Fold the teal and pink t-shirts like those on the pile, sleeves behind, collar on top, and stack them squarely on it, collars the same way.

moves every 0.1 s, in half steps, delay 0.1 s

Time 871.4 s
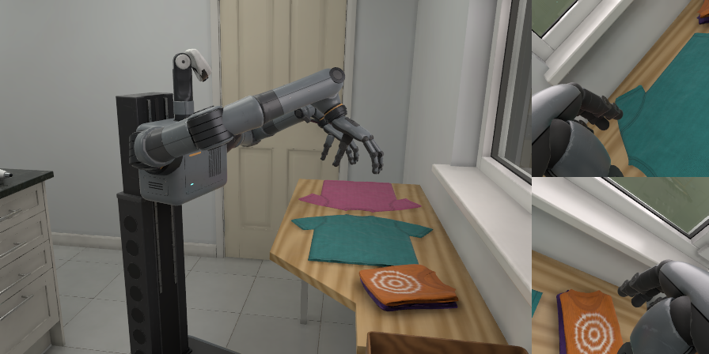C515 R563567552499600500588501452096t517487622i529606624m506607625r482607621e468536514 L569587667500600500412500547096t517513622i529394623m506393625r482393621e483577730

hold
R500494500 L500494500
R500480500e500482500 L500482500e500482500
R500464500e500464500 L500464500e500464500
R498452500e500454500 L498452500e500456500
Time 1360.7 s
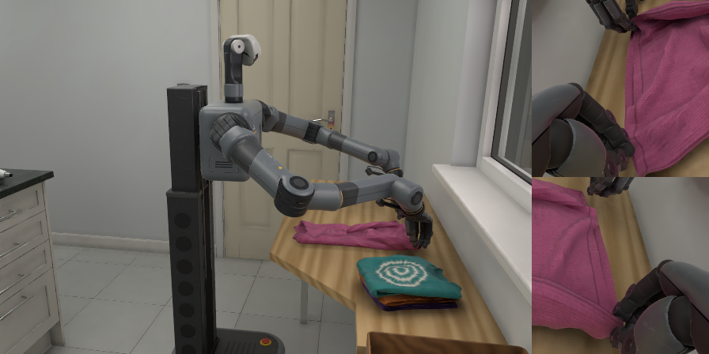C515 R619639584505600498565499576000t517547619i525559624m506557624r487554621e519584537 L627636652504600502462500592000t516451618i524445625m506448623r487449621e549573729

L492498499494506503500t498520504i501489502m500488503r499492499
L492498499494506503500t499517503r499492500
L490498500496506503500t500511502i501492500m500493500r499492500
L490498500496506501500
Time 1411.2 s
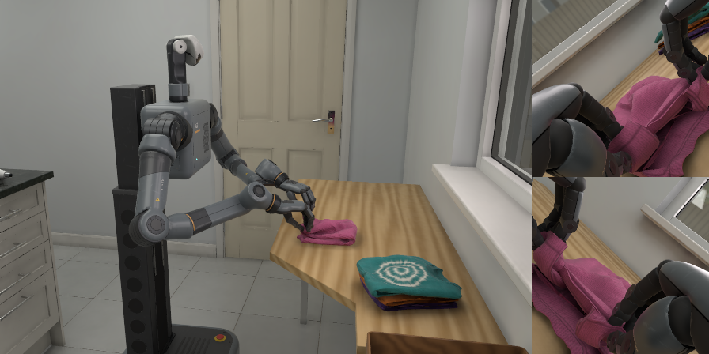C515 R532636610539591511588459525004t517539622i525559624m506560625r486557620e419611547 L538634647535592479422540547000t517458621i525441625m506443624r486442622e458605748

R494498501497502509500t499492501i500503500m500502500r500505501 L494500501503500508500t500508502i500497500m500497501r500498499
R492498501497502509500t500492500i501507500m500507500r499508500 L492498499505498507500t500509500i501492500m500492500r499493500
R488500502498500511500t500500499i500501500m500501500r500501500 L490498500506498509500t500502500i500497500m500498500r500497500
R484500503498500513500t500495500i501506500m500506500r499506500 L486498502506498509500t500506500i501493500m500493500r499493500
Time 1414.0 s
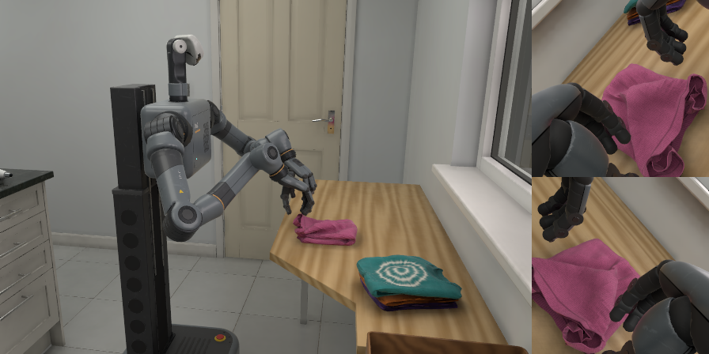C515 R526619609501600500599499517030t517523623i526570625m506570625r485570621e443606544 L533617649500600499416500554030t517477623i526429624m506430624r485429621e480593745

L504496499502500500500
hold
hold
hold
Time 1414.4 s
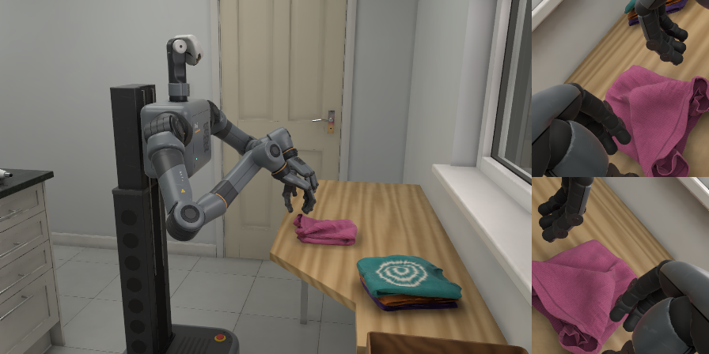C515 R527618609500600501599500516030t517524623i526570625m506570625r485570621e445605545 L534616649500600500416500554030t517476623i526430624m506430624r485429621e482593744

R504502499498498500500 L502502498500502502500
R510504500498496502500 L505506495
R513504502499494504500 L507508495500502502500
R511506502501494504500 L506508497503504504500
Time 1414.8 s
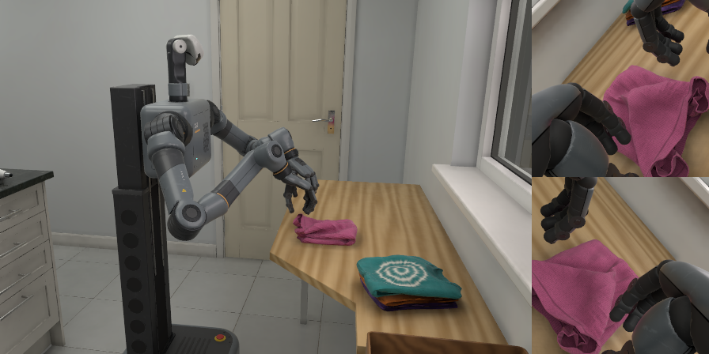C515 R528619609499600500598501518030t517524623i526570625m506570625r485570621e446605545 L535617648499600500416499555030t517476623i526430624m506430624r485429621e482593744

R511506502500494502500 L506508497503504504500
R510506500498494502500 L505508495502502502500
R508506501499494504500 L505510495502502502500
R507508503499492504500 L505510495503504504500
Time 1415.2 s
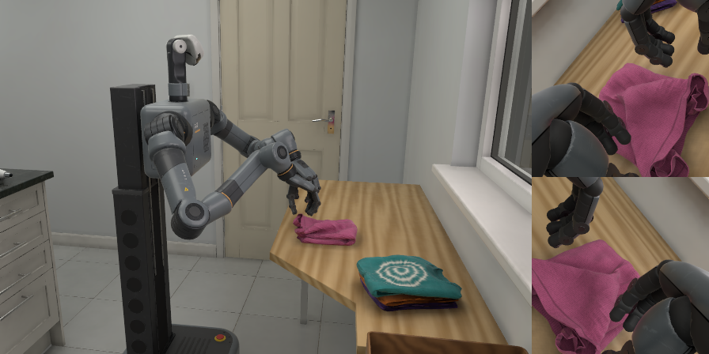C515 R531620610496600499597504523030t517524623i526570625m506570625r485570621e448604545 L536619647497600502418496557030t517476623i526430624m506430624r485429621e484593742

R509508503498494502500 L503510495
R507508503500494502500 L504510497500502502500
R505508503500494502500 L502510498502502502500
R504508501498496502500 L501510496502502502500
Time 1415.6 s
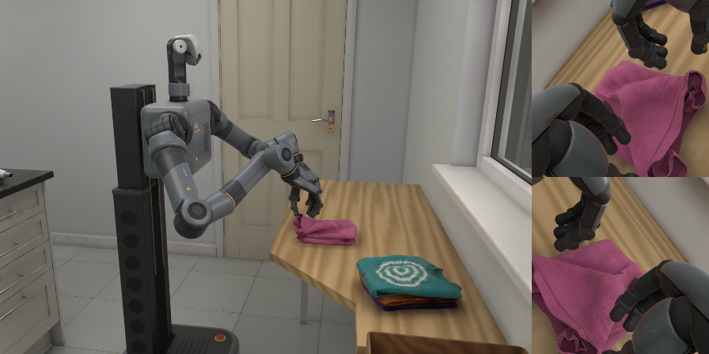C515 R532622610494600498596506528030t517524623i526570625m506570625r485570621e450604546 L537621647495600504419494559030t517476623i526430624m506430624r485429621e485593741

R504510501498496502500 L503510495501502504500
R504510501498496502500 L504510497501502504500
R502510502500498502500 L502510498
R502510502500498502500 L500510498502502500500
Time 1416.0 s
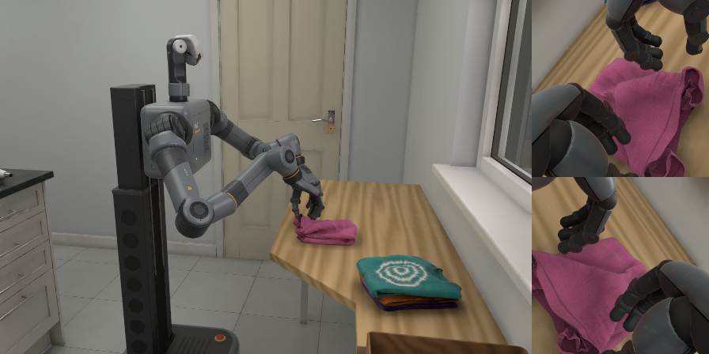C515 R533624611492600497595508530030t517524623i526570625m506570625r485570621e451603546 L537624646492600505420491560030t517476623i526430624m506430624r485429621e486593740

R502510502498498502500 L500512498
R500510502498498502500 L500512498500500502500
R500510502 L498510500500500502500
R498510500500500502500 L498510500
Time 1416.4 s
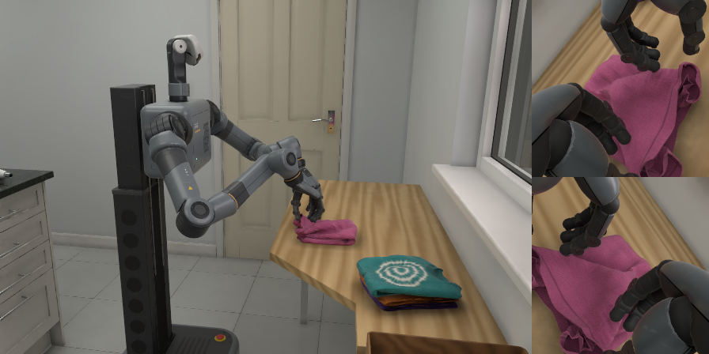C515 R533627611491599496594510532030t517524623i526570625m506570625r485570621e452603546 L537626646492599506421490560030t517476623i526430624m506430624r485429621e486594739

R498510500 L498510500502500502500
R498512500 L498510498
R498512500 L498510498
R496510501 L496510501
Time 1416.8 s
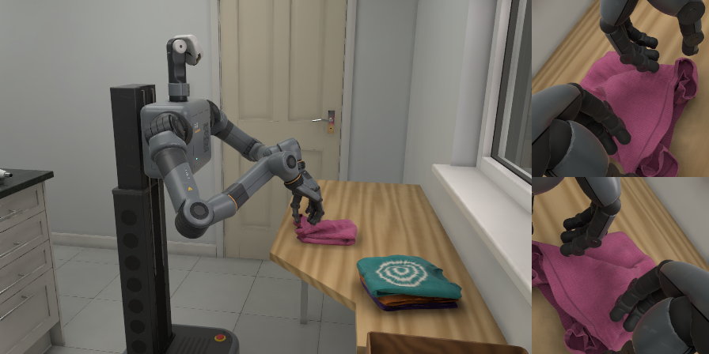C515 R533629611490599496594511531030t517524623i526570625m506570625r485570621e451604547 L537628645491599507421489560030t517476623i526430624m506430624r485429621e486594739

R494510501498500502500 L496508503
R494510501 L496508503
R494510501 L496510501
R494510501 L496510499500500502500
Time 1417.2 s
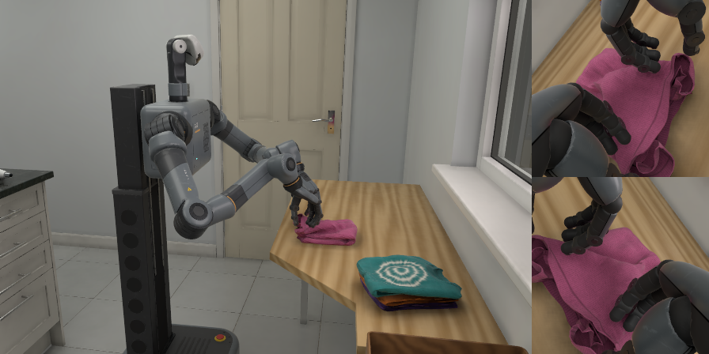C515 R532631611489599496594512531030t517524623i526570625m506570625r485570621e450604547 L536630646491599507421489560030t517476623i526430624m506430624r485429621e485595739

R494508501 L494508499
R494508501 L494508501
R494508501 L494508501
R494510501 L496508501
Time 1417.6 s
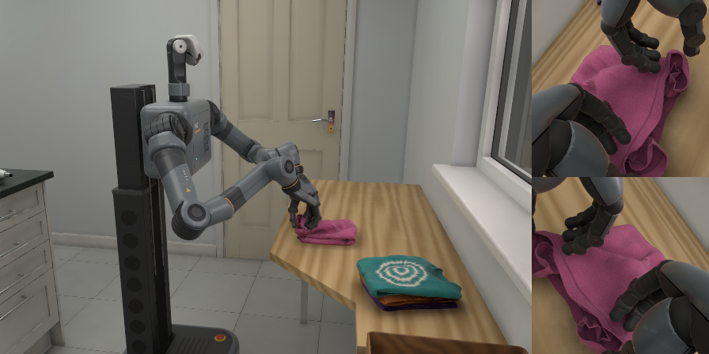C515 R530633611489599496594512531030t517524623i526570625m506570625r485570621e449605546 L535633646490599507421488560030t517476623i526430624m506430624r485429621e484596739

R492510501 L496508501
R492510501 L494508501
R492508503 L492506501
R492508503 L492506501
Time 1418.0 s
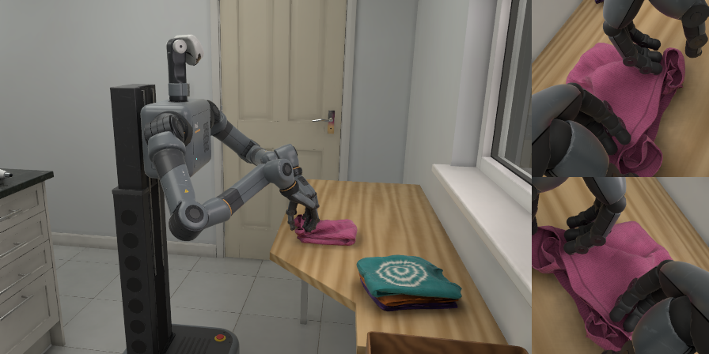C515 R529635612489599496594512531030t517524623i526570625m506570625r485570621e447606546 L534634646490599507421488560030t517476623i526430624m506430624r485429621e483596739

R492508501 L494508501
R492508501 L494508501
R492508501 L492506501
R492508501 L492506501
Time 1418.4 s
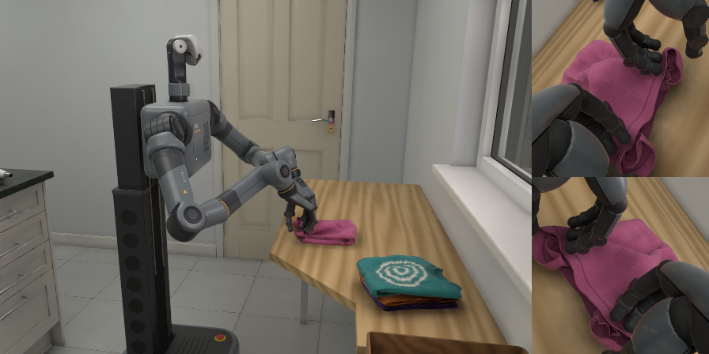C515 R527637612489599496594512531030t517524623i526570625m506570625r485570621e445606546 L532636646490599507421488560030t517476623i526430624m506430624r485429621e482597740

R492506501 L492506501
R492506501 L492506501
R492508501 L492506501
R492508503 L492506501
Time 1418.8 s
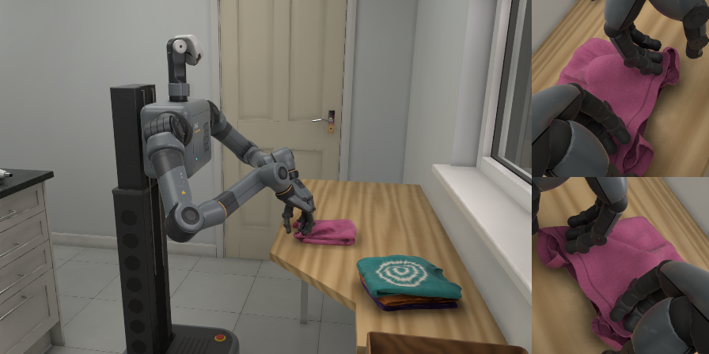C515 R526639612489599496594512531030t517524623i526570625m506570625r485570621e444607546 L531637646490599507421488560030t517476623i526430624m506430624r485429621e480598740

R490506504 L492506501
R492504501
hold
hold
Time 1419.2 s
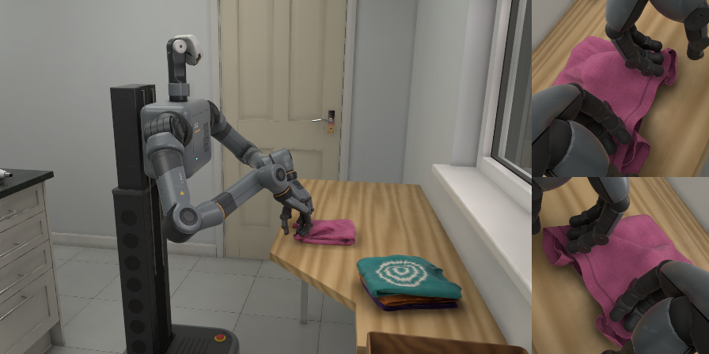C515 R524640613489599496594512531030t517524623i526570625m506570625r485570621e442607546 L529638647490599507421488560030t517476623i526430624m506430624r485429621e479598741

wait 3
R500502500 L498502500
R500504500 L498504500
R500506500 L500504500
R500506500 L500504500
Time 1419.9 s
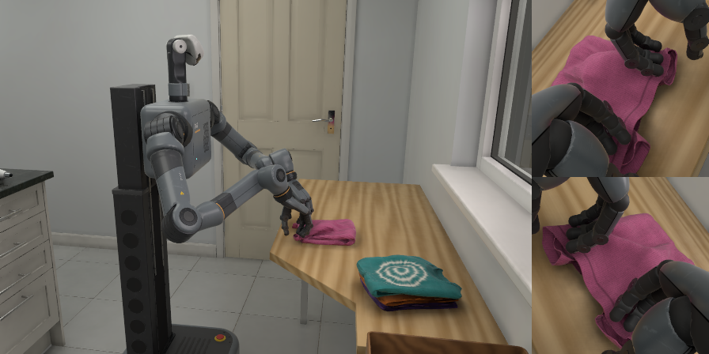C515 R524641613489599496594512531030t517524623i526570625m506570625r485570621e442607546 L529639647490599507421488560030t517476623i526430624m506430624r485429621e479598741

R498504500 L498506500
R498504500
R500506500 L500504500
R500506500 L500504500
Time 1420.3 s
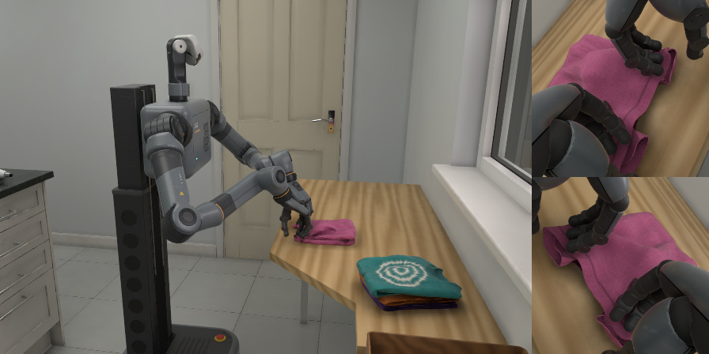C515 R524642613489599496594512531030t517524623i526570625m506570625r485570621e442607546 L529640647490599507421488560030t517476623i526430624m506430624r485429621e479598741

R498506500 L500504500
R498506500 L500504500
L500504500
L500504500
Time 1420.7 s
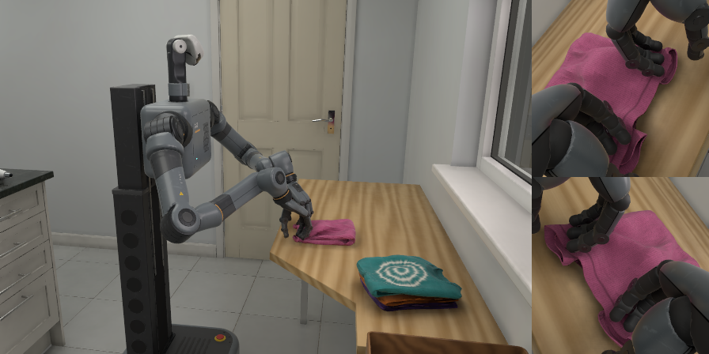C515 R524643613489599496594512531030t517524623i526570625m506570625r485570621e441608546 L529641647490599507421488560030t517476623i526430624m506430624r485429621e479599741

R500504500
L498502502
hold
L500502500
